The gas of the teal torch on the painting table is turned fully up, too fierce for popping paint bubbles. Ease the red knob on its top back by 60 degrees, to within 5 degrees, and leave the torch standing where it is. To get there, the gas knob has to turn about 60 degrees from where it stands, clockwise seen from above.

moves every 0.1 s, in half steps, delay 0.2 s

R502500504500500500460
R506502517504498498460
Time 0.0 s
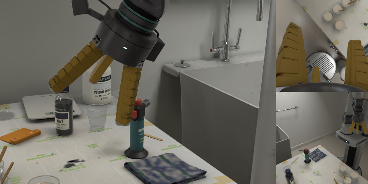C518 R481560427452587510500488599101e568476409

R511504539508494494460
R517508565511496490500
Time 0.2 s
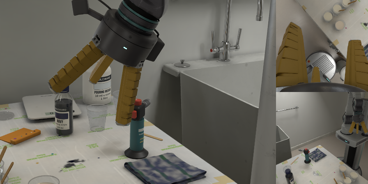C518 R481560427452587510500488599101e568476409

R524510591512502487500
R527514607512506487500
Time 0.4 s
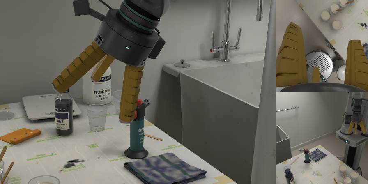C518 R483561431454588513497484599101e568476409

R530516613512506487500
R533516613509504487460
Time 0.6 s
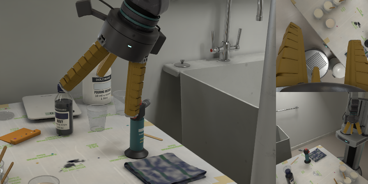C518 R485562441458589517497480598099e566476409

R533516613509504487461
R533516613507502487500
